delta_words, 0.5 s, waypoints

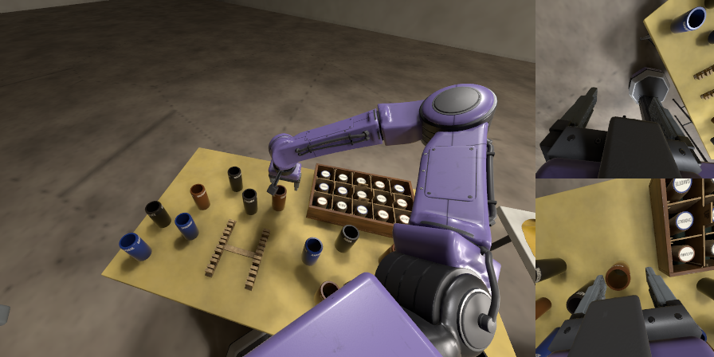R 63 560 467, 8 96 26, 96 -1 -27, 72. L -488 401 27, 0 100 0, 87 0 48, 94. Base. Head -29 49. Camera 702, 0 75 66, 100 0 0

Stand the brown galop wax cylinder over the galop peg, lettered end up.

R left 18 down 44 away 1 tipaway 1 tipleft 1 L right 1 up 1 B500500500 E500500
